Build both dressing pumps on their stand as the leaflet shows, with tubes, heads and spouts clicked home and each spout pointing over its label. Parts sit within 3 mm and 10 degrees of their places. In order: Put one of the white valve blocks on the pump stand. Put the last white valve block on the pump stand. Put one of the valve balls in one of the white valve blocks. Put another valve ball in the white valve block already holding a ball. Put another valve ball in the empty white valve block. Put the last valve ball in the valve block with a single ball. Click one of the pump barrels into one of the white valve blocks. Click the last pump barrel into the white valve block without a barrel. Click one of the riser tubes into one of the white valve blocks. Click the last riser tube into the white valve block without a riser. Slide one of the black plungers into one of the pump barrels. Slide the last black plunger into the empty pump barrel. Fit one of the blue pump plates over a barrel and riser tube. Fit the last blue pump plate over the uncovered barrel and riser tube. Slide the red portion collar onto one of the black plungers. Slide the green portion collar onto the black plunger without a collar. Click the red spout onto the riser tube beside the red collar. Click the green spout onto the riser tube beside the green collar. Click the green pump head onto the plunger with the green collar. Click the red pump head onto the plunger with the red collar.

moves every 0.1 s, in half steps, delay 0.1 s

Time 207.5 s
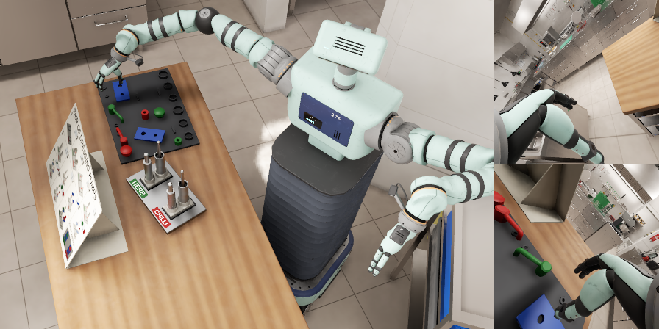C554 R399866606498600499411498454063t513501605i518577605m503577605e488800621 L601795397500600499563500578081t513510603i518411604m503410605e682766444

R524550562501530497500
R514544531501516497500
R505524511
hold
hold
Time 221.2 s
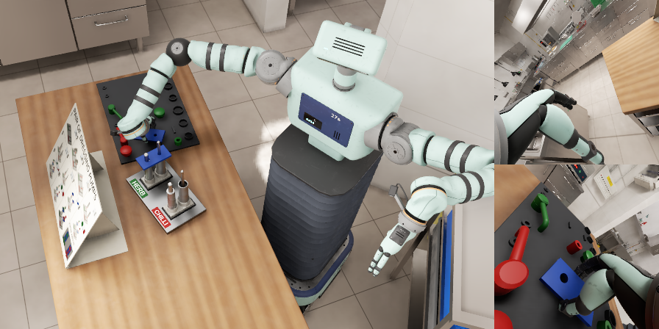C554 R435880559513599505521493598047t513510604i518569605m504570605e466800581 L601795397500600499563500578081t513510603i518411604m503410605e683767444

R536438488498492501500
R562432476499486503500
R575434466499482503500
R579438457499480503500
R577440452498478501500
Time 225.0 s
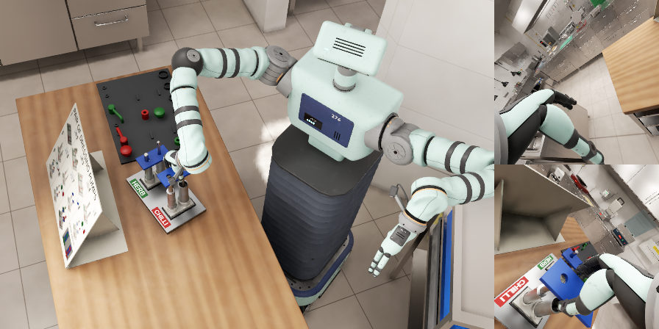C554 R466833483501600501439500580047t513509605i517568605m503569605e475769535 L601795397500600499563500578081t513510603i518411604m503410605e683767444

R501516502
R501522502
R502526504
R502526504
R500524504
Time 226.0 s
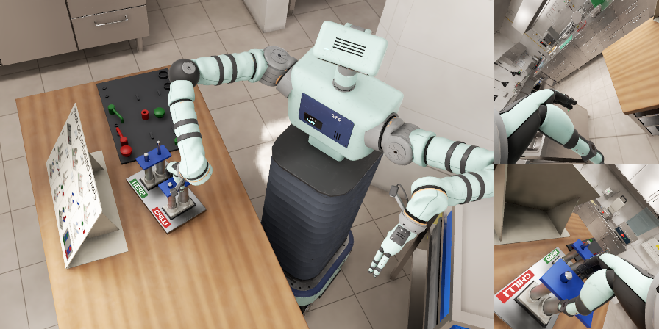C554 R466848484501600501439500580047t513509605i517568605m503569605e473778533 L601795397500600499563500578081t513510603i518411604m503410605e683767444

R501514502
R500508504
hold
hold
hold
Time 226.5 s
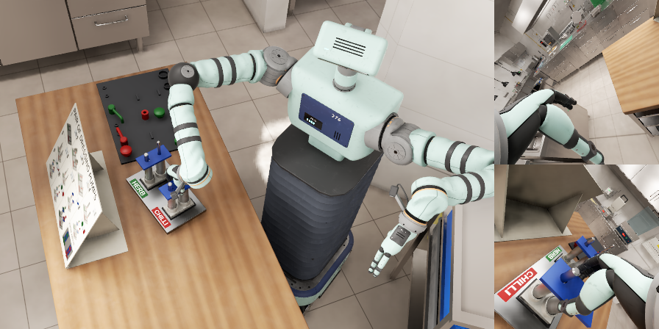C554 R466851484501600501439500580047t513509605i517568605m503569605e472781533 L601795397500600499563500578081t513510603i518411604m503410605e683767444

R501500502t502517498i500489499m500494499
Rt500506500i500496500m500498500
R499500503t500499500i500501500m500501500
Rt500499500i500501500
Rt500499500i500502500m500502500
R501494502t500498500i500502500m500503500
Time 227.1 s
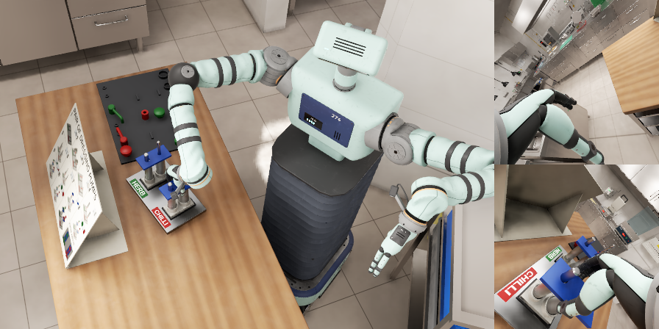C554 R466851484501600501439500580050t513507605i518570605m503570606e472782533 L601795397500600499563500578081t513510603i518411604m503410605e683767444

R501470502t500495500i500506500m500506500
R499440507i500505500
R493412523t500497500
R485398544500502500500m501501500
R475412575500504500500
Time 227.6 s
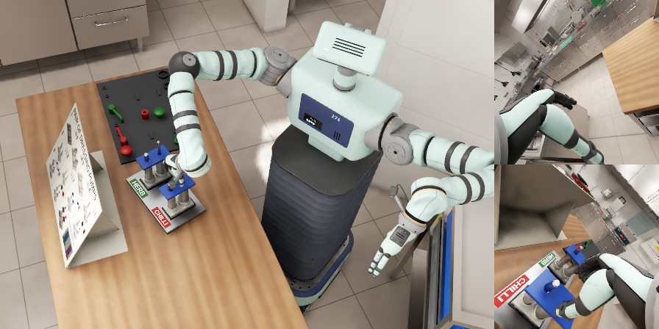C554 R465837486501600500439500580061t513503605i518576606m503576606e473773536 L601795397500600500563500578081t513510603i518411604m503410605e683767444

R465438602500504500500
R456466617500504500500
R454490622502504499500
R454510622502504499500
R456522621503504501500
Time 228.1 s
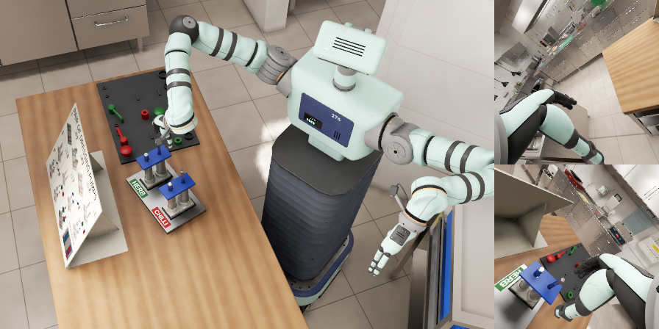C554 R456826511501600500442501581061t513502605i518576606m504576606e471763564 L601795397500600499563500578081t513510603i518411604m503410605e683767444

R458532620503504501500
R459538618501504502500
R460546615500504500500
R459550613500504500500
R461556608
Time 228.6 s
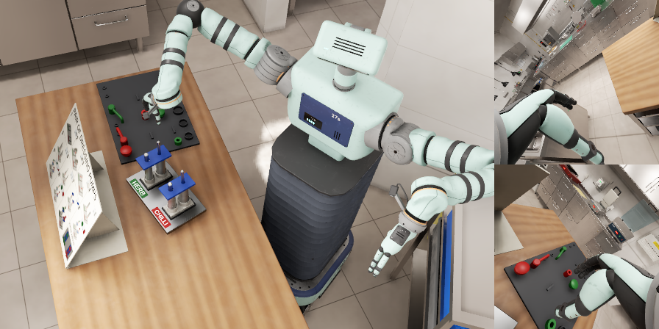C554 R443837546501600499445501584061t513502605i518576606m504576606e475771592 L601795397500600499563500578081t513510603i518411604m503410605e683767444

R462562605501504502500
R463566602
R465572597501502502500
R471582586501502502500
R476584573501502502500
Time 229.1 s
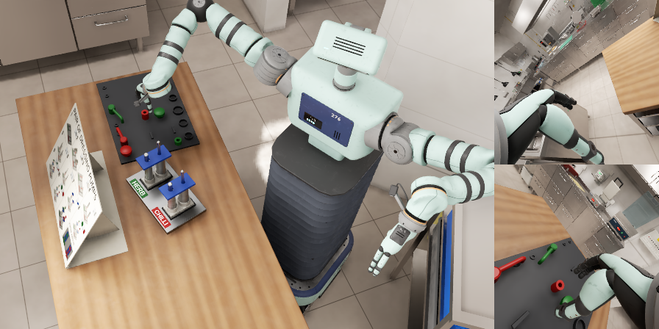C554 R433856574501600500447501585061t513502605i518576606m504576606e482777608 L601795397500600499563500578081t513510603i518411604m503410605e682767444

R483572545
R493554519
R500530504
R503508501
R503498501
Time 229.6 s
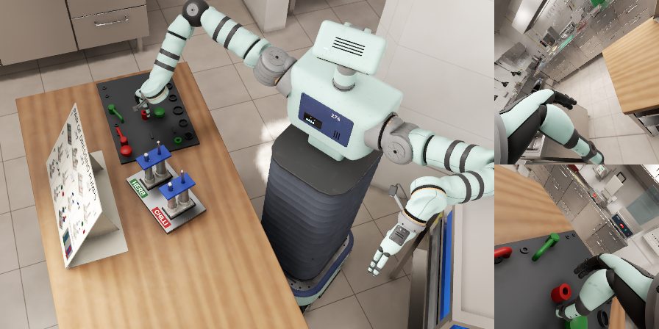C554 R430872582500600500448500585061t513502605i518576606m504576606e479778604 L601795397500600499563500578081t513510603i518411604m503410605e682767444

hold
hold
hold
hold
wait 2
R504496498
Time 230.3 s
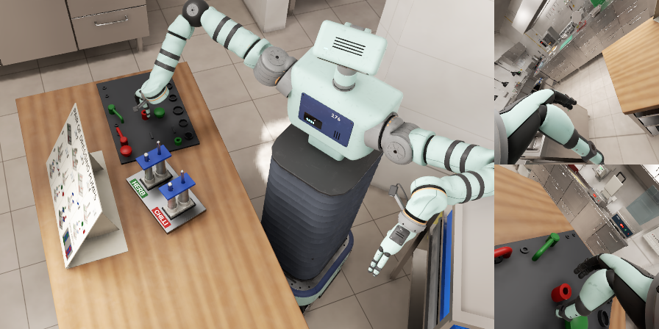C554 R430872582500600500448500585061t513502605i518576606m504576606e479779604 L601795397500600499563500578081t513510603i518411604m503410605e682767444

hold
hold
hold
R503506501500502500500t500504500i500496500m500495500
R504516500
R504524500t500504500i500496500m500495500
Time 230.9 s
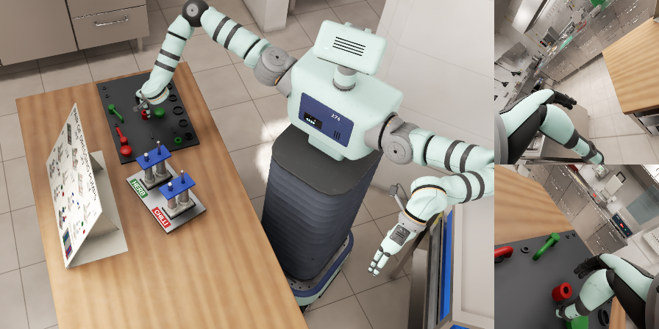C554 R430872582500600500448500585061t513502605i518576606m504576606e478779603 L601795397500600499563500578081t513510603i518411604m503410605e682767444

R503528501t500504500i500496500m500495500
R500522500t500504500i500496500m500495500
R500512500t500504500i500496500m500495500
R503504501t500504500i500495500m500495500
Rt500504500i500495500m500494500
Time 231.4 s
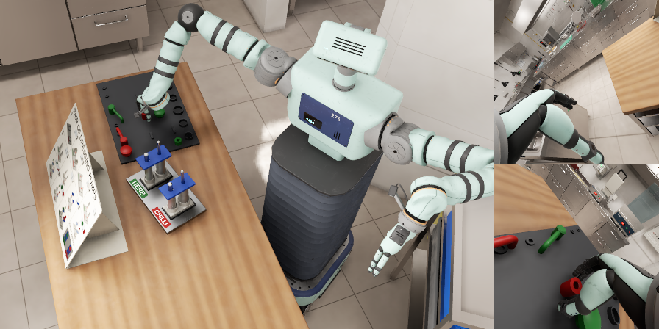C554 R430879581500600500449500586046t513509605i518569606m504567606e475780599 L601795397500600499563500578081t513510603i518411604m503410605e682767444

Rt500504500i500495500m500494500
Rt500504500i500494500m500494500
Rt500504500i500494500m500494500
Rt499504500i500494500m500494500
Rt499505500i500494500m500494500
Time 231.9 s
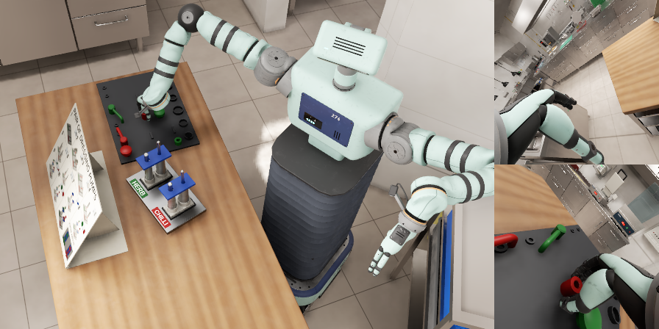C554 R430879581500600500449500586034t513514605i517561606m504559606e475780599 L601795397500600499563500578081t513510603i518411604m503410605e682767444

Rt500505500i500494500m500494500
Rt500506500i500494500m500494500
Rt500506500i500494500m500494500
Rt500505499i500497499m500498499
Rt501511497i500494497m500497497
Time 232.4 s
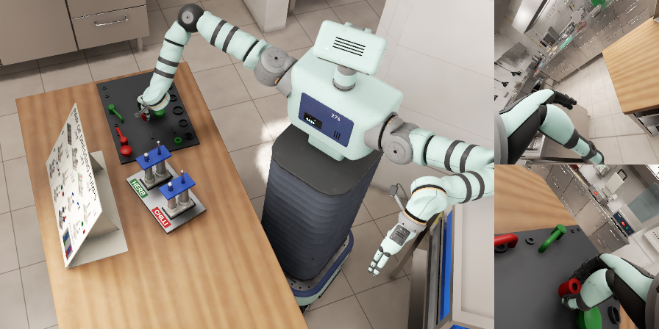C554 R430879581500600500449500586021t513519605i518554606m504551606e475780599 L601795397500600499563500578081t513510603i518411604m503410605e682767444

Rt501518495i500491496m500496497
Rt502518495i499490496m500495497
Rt501518495i499489497m500494498
R503492501
R507472497
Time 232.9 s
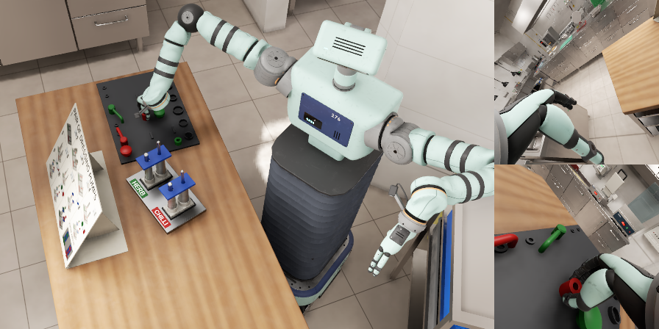C554 R430879581500600500449500586019t513521604i518553605m503551605e475780599 L601795397500600499563500578081t513510603i518411604m503410605e682767444

R515448489500498500500m500493497
R538432467500494500500
R563428445500492500500
R575428428500492500500
R577432419500490500500
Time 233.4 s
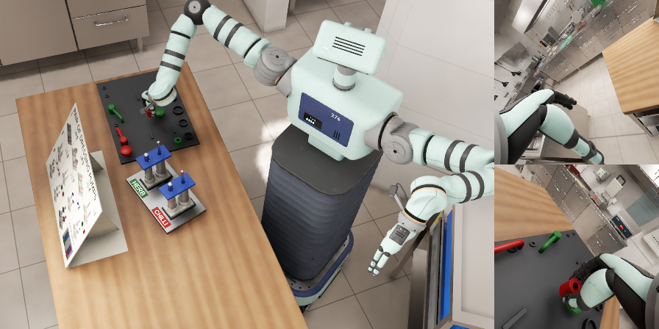C554 R438866574500600500445500584018t512521604i518553606m503551605e480778606 L601795397500600499563500578081t513510603i518411604m503410605e682767444

R574436411500490500500
R571438406501490497500
R565440402501488497500
R560442400499488498500
R555444394499488498500
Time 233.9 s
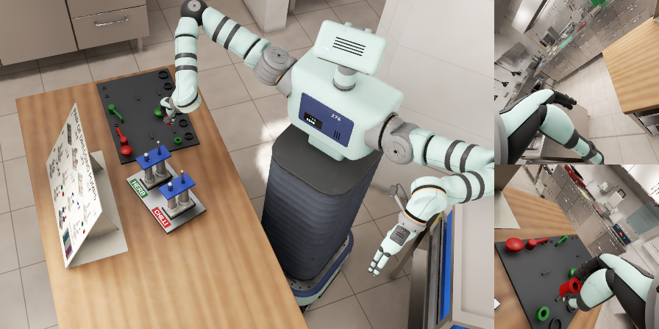C554 R457849550499600500437499578018t512521604i518553606m503551605e476775598 L601795397500600499563500578081t513510603i518411604m503410605e682766444

R548444388499488498500
R540446385500488500500
R535448383500490500500
R527450380499490498500
R518454380499488498500
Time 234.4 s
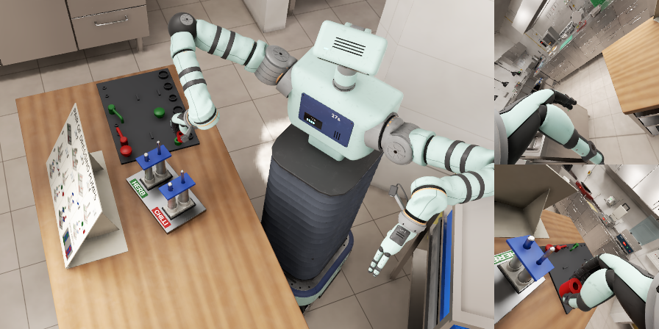C554 R468836523499600501430499571018t512521604i518553606m503551605e470768570 L601795397500600499563500578081t513510603i518411604m503410605e682767444

R511462383500488500500
R505470390500490500500
R500488419497492499500
R497506451498494501500
R495510480498496501500
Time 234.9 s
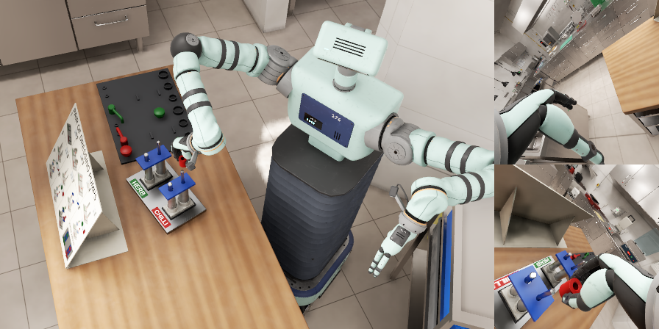C554 R472827489501600502423500564018t512521604i518553606m503551605e474764543 L601795397500600499563500578081t513510603i518411604m503410605e683767444

hold
hold
hold
hold
R501498502
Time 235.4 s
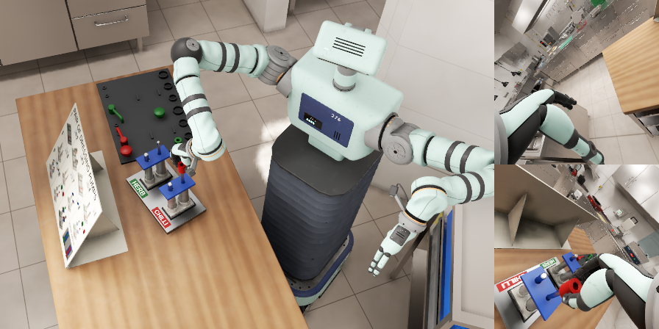C554 R471828486500600501422500563018t512521604i518553606m503551605e474765541 L601795397500600499563500578081t513510603i518411604m503410605e683767444

Ri499488496m501494498
hold
R500498504
R499498507
hold
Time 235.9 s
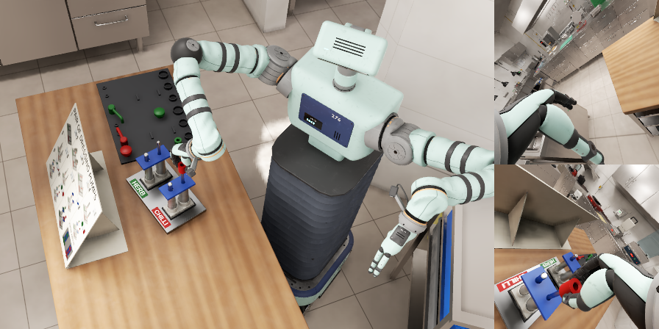C554 R471828486500600501422500563018t512521604i517553606m503551606e474765541 L601795397500600499563500578081t513510603i518411604m503410605e683767444

hold
hold
R500502504501500502500
R498506505502500504500
R498508505
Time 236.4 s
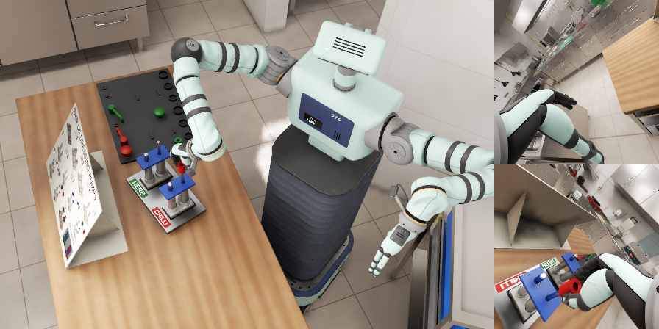C554 R471829487500600501422499563018t512521604i517553606m503551606e474765541 L601795397500600499563500578081t513510603i518411604m503410605e683767444

R500510504
R502518504
R502528504
R502538504498500501500
R502544504
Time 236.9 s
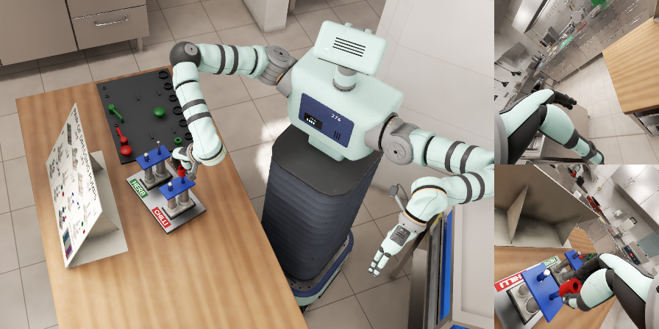C554 R471835487499600502422498563018t512521604i517553606m503551606e473768540 L601795397500600499563500578081t513510603i518411604m503410605e683767444

R501544502
R499538503
R501524502
R502514504
hold
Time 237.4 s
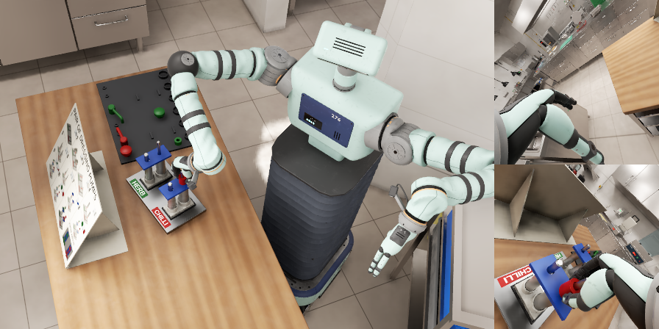C554 R471845487498600501422498563018t512521604i517553606m503551606e472775538 L601795397500600499563500578081t513510603i518411604m503410605e683767444

hold
hold
Rt501509498i500494498m500497499
R499500503t500501500i500499500m500499500
Rt500499500i500501500m500501500
R501498502t500499500i500502500m500502500
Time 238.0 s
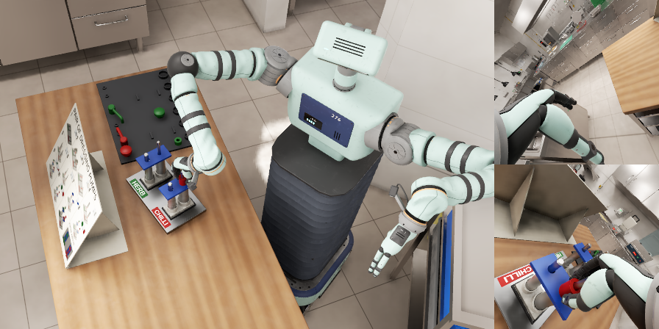C554 R471846487498600501422498563020t512519605i517553606m503551606e471775538 L601795397500600499563500578081t513510603i518411604m503410605e683767444

Rt500498500i500502500m500503500
R500494504t500498500i500503500m500503500
R502474510500502500500t500493500i500510500m500512500
R506454519500506500500t501489500i500514500m500516500
R514454551500518500500t501492499m500513499e495478537
R519468581500528500500t501496499
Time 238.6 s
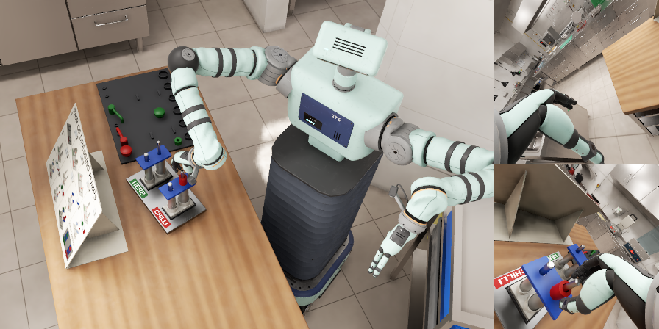C554 R472840490498600501425498566042t512511605i517566606m503566606e472772540 L601795397500600500563500578081t513510603i518411604m503410605e683767444

R517492595499534498500
R513510595499536498500t500501500
R505522597502536499500
R497530596502536499500
R492536594500536500500
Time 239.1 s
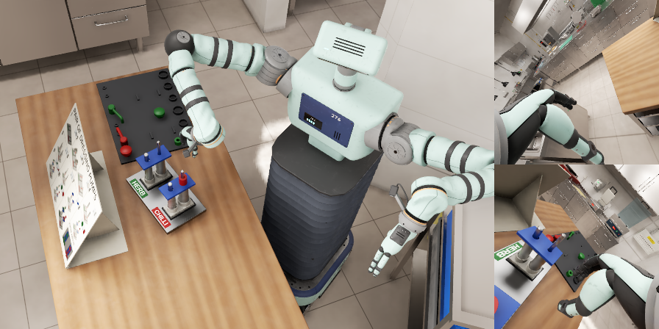C554 R475841515499600501449499586047t513510604i517569606m503569605e468773558 L601795397500600499563500578081t513510603i518411604m503410605e683767444

R486542594500536500500
R478546591499534498500
R472548588499534498500
R467554583500532500500
R464558576500530500500
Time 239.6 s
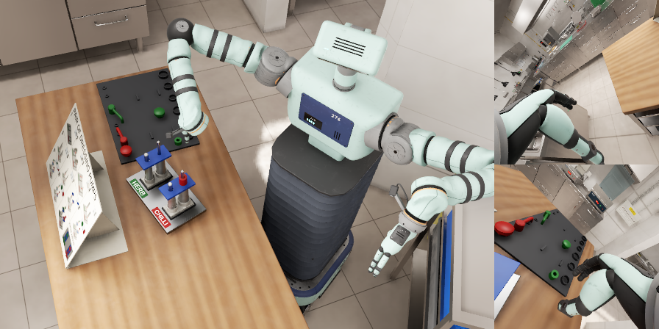C554 R470852537500600500477500597047t513510604i517569606m503570605e468779580 L601795397500600499563500578081t513510603i518411604m503410605e683767444

R464566567500526500500
R469570553501522502500
R482562532501512502500
R494548511
R501526502
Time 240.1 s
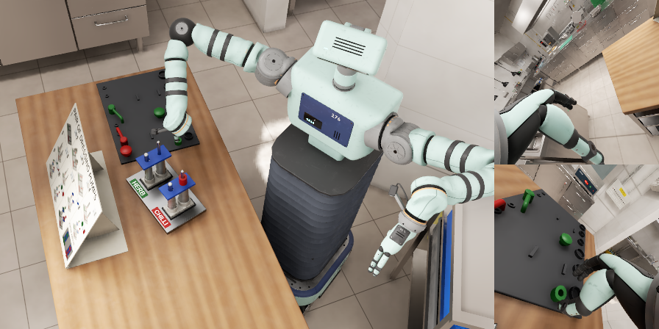C554 R462872553500600500498500600047t513510604i517570606m503570605e469786588 L601795397500600499563500578081t513510603i518411604m503410605e682767444

R503508501
R503498501
hold
hold
hold
hold
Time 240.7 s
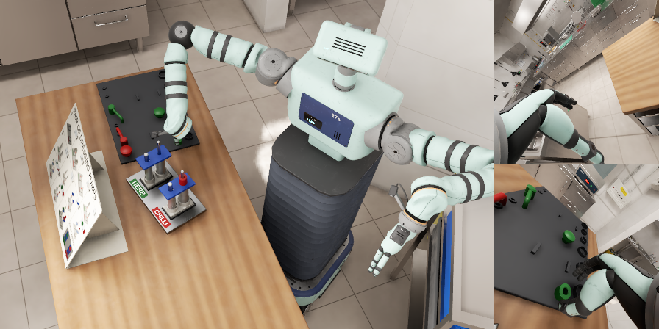C554 R462875553500600500498500600047t513510604i517570606m503570605e468788587 L601795397500600499563500578081t513510603i518411604m503410605e682767444

hold
R502498499
hold
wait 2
R503506501t500506500i500496499m500495500
R502514499
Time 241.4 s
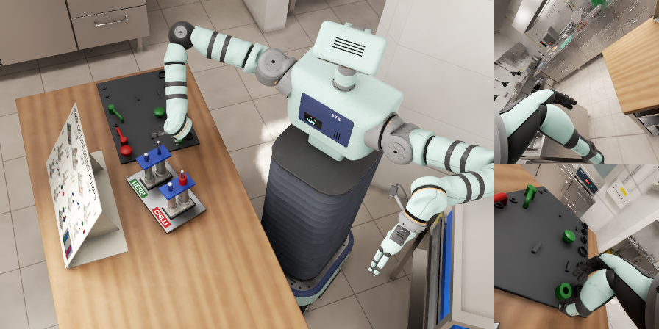C554 R462875552500600500498500600047t513510604i517569606m503570605e468788587 L601795397500600499563500578081t513510603i518411604m503410605e682767444

R502520499i500495500m500495500
R503524501t500504500i500495500m500495500
R501518502t500503500i500495500m500495500
R501510502t500503500i500495500m500495500
R503504501t500503500i500496500m500495500
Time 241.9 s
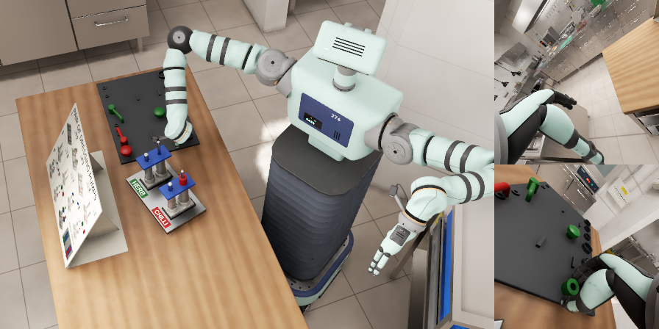C554 R462880552500600500498500600033t513516604i517562605m503562605e467791584 L601795397500600499563500578081t513510603i518411604m503410605e682767444

Rt500503500i500496500m500495500
Rt500503500i500495500m500495500
Rt500503500m500495500
Rt500504500i500495500m500495500
Rt500499500i500495500m500495500
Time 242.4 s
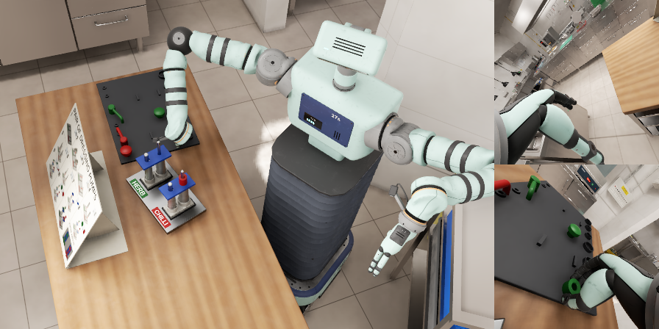C554 R462881552500600500498500600023t513520604i517556605m503555605e467792584 L601795397500600499563500578081t513510603i518411604m503410605e682767444

Rt500502500i500498500m500499500
R501494502t500509498i500496499m500499499
R501470502t501517496i500493497m500498498
R500442500t501517495i500491497m501496498
R499414494500498500500t501517496i500489497m501493498
